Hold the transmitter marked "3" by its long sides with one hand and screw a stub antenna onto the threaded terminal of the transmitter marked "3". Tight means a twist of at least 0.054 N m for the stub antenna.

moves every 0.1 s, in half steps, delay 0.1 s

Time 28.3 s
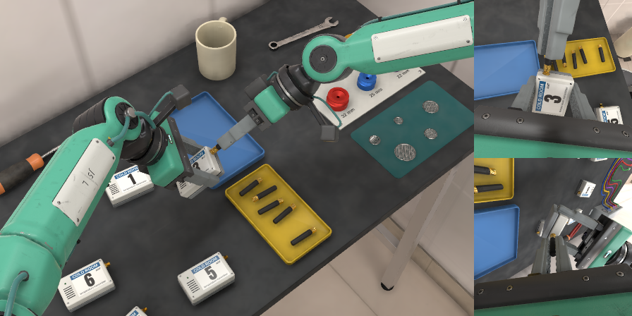C555 R494700396427564476465435433009e619629393 L489709391562576521532500405049e443640290

R499498497411580468500e495502502
R501498498412580466500e495504502
R502498496411580468500e496504503
R502498496411580468500e496504503
R502498496411578468500e492504503
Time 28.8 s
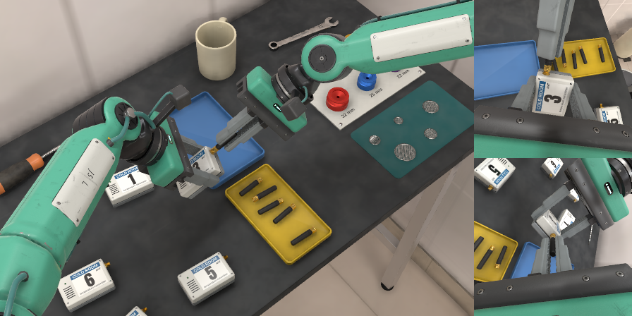C555 R494700396428565476431431523009e618629393 L489709391562576521532500405049e443640290

R499498497412578466500e492504503
R499498497412578466500e493498501
R502498496411580468500e493498501
R502498496411580468500e487486498
R502498496412578466500
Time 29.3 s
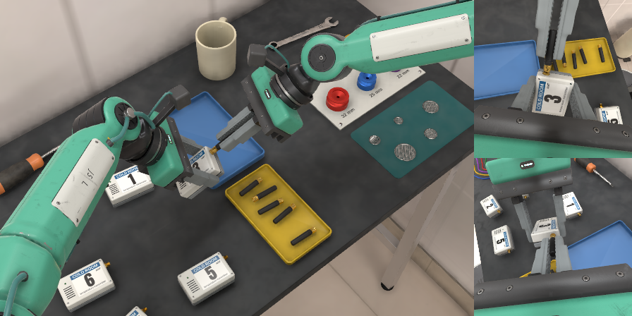C555 R494700396428564475468501595009e618629393 L489709391562576521533499405049e443640290

R500498496417572469500
R500498496448548479500
hold
R502498496496502498500
hold
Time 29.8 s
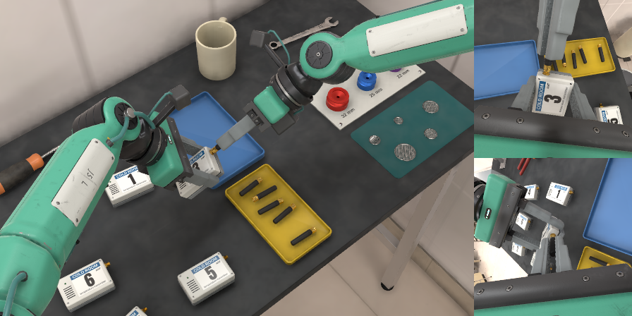C555 R494700396427564476527559576009e615622391 L489709390562576521532500405049e443640290

hold
R500498496501498498526
hold
hold
hold
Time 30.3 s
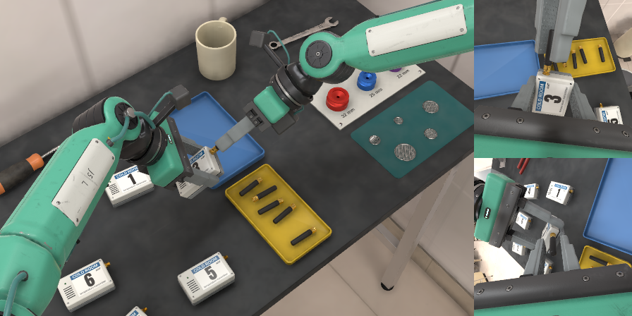C555 R494700396428564475527560575023e614622391 L489709391562576521532500405049e443640290

R501496498507496504500
R501496498538468514500
R499498497568440524500
R498498499585424531500
R500496500589420532500
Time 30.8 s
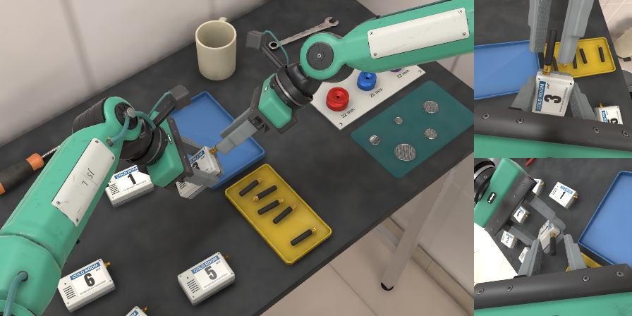C555 R494700396428565475505540592035e617626392 L489709390561576521533500405049e443640290

R501496498589420532500
R501496498589422532500
R499496497589422532500
R499498497589422532500e504528506
R500498496589420532500e499506502
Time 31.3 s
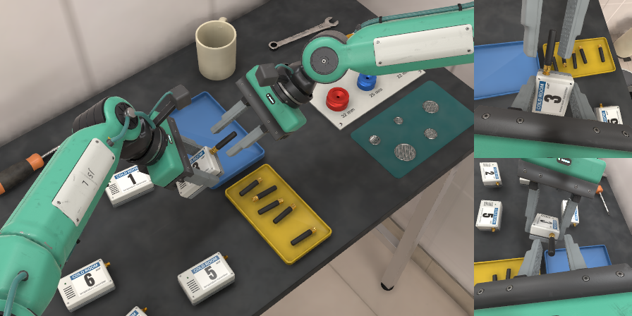C555 R494700396428565476440459569035e621638395 L489709390561576521532500405049e443640290

R500498496587420531500e493498501
R500496496589420532500e495502502
R501498498589422532500e496506503
R501498498589422532500e496506503
R502498496589420532500e495504502
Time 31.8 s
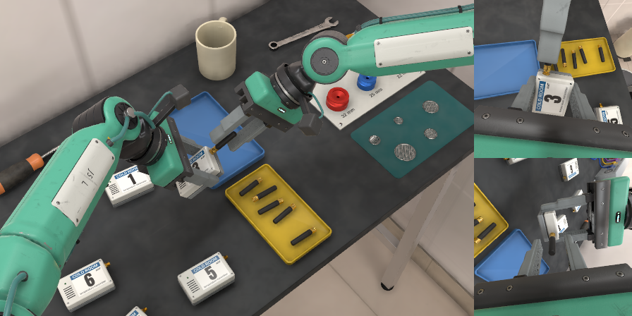C555 R494700396428565476439424479035e622639395 L489709390562576521532500405049e443640290

R500498496589420532500e495502502
R499498497589422532500e495502502
R499498497591420533500e496506503
R502498496589422532500e497500501
R502496496591422533500e493498501
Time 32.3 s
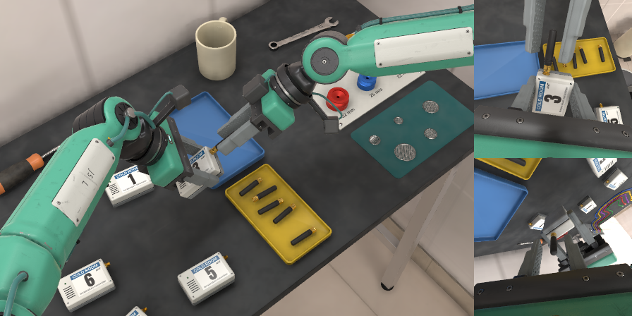C555 R494700396427564475510474404035e622639395 L489709390562576521532500405049e443640290

R500496496591422533500e495502502
R499498497590420530500e494506504
R499498497583426530466e492504503
R499498497553452519500
R502498496521482508500
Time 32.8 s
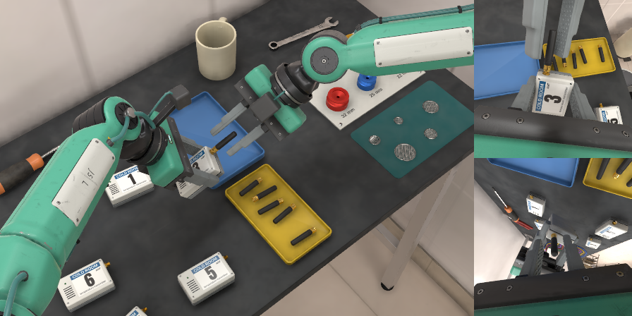C555 R494700396428564475566553446020e622639395 L489709391562576521532500405049e443640290

R501496498
R501496498495506497500
R499496497464532487500
R499498497432562476500
R499498497417576469500e477454493
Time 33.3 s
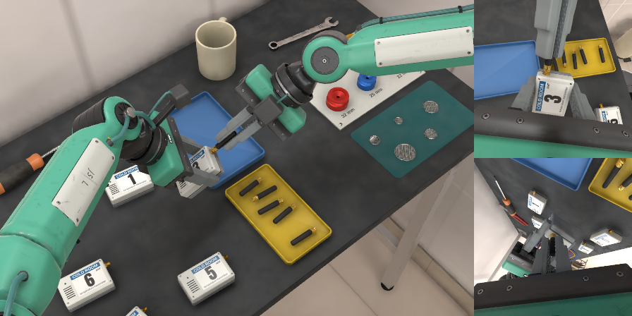C555 R494700396428564475565552445008e622638395 L489709391562576521533500406049e443640290

R499496497414578467500
R499496497413578469500e478468494
R499498497411580468500e487490498
R500498500411580468500e495502502
R500496500411580468500e496506503 L502498496
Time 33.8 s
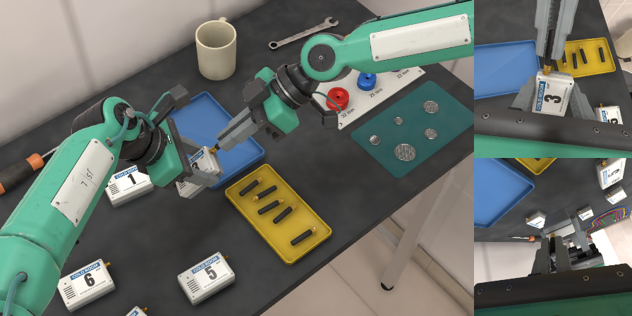C555 R494700396427564475517482403008e618629393 L489709391562576521533500406049e443640290

R499496497413578469500e492504503
R499496497413578469500e493500501
R499496497411580468500e495500502
R499498497411580468500e495502502
R501498498411580468500e496504503
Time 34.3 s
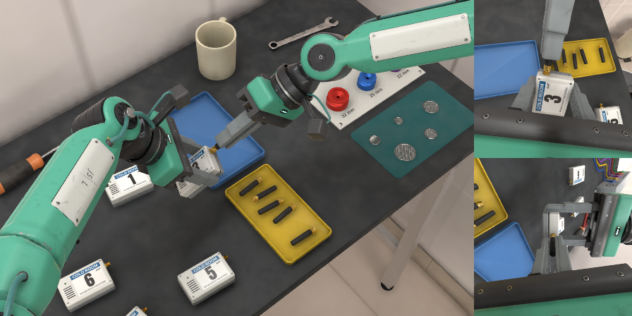C555 R494700396428564475443424470008e618629393 L489709391562576521533500406049e443640290

R501498498411580468500e496506503
R500496500413578469500e496506503
R499496497413578469500e496506503
R499496497411580468500e496504503
R499498497411580468500e495500502
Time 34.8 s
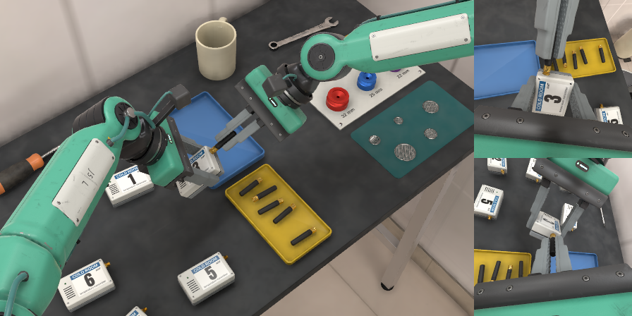C555 R494700396428564475440460569008e618629393 L489709391562576521533500406049e443640290

R501498498411580468500e493500501
R501498498412580466500e487488498
R499496497412580466500
R499496497419574469500
R499496497449546482500
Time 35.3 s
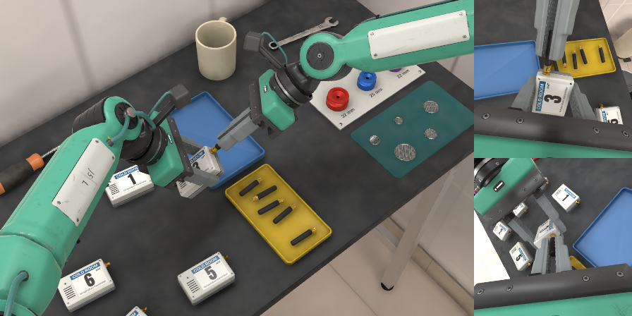C555 R494700396428565475506541591008e616626392 L489709391562576521533499406049e443640290

R501498498479518492500
R501498498496504498500
hold
hold
R499496497502500501527
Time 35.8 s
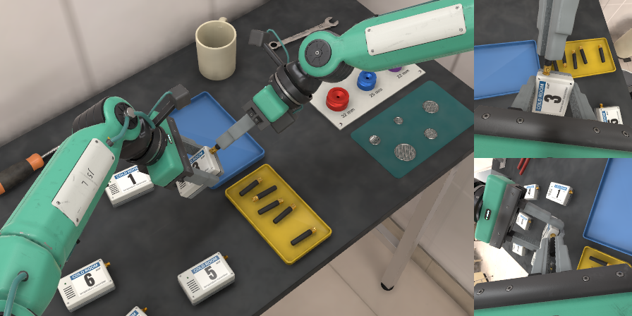C555 R494700396428564475527560575008e614622391 L489709391562576521533500406049e443640290

hold
hold
hold
R502498496506494501500
R502498496534470512500
